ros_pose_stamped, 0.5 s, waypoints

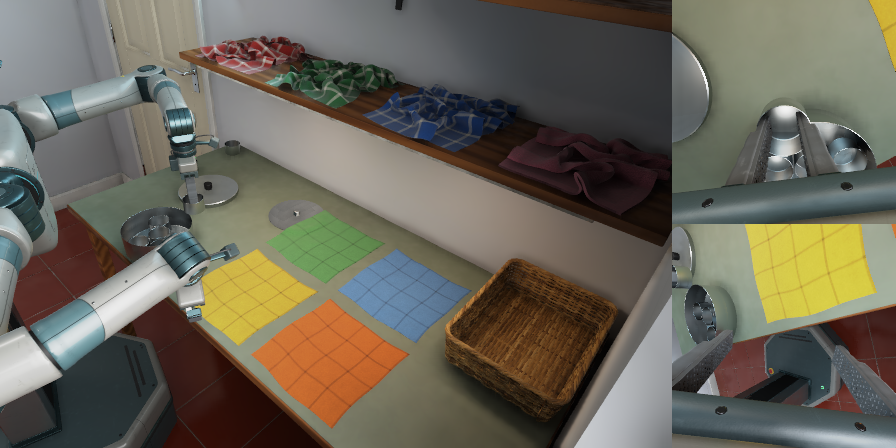R 358 -444 948, 11 60 -79, -16 -78 -61, 128. L 488 -25 887, 1 0 -100, -19 -98 0, 32. Base. Camera 229 -1222 1647, 44 68 -58, 85 -52 4
right_pose: {position: {x: 0.3585, y: -0.4444, z: 0.9479}, orientation: {x: -0.942, y: 0.092, z: -0.025, w: 0.321}}
right_gripper: {position: 0.1280}
left_pose: {position: {x: 0.4882, y: -0.0246, z: 0.8875}, orientation: {x: -0.996, y: 0.094, z: -0.003, w: 0.001}}
left_gripper: {position: 0.0323}
base: {forward: 0.0000, left: 0.0000, turn_left: 0.000}

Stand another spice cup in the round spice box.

right_pose: {position: {x: 0.3586, y: -0.4444, z: 0.9479}, orientation: {x: -0.942, y: 0.092, z: -0.025, w: 0.321}}
left_pose: {position: {x: 0.4212, y: -0.0720, z: 0.8886}, orientation: {x: -0.983, y: 0.182, z: -0.001, w: -0.003}}
left_gripper: {position: 0.0397}
base: {forward: 0.0002, left: -0.0001, turn_left: 0.000}
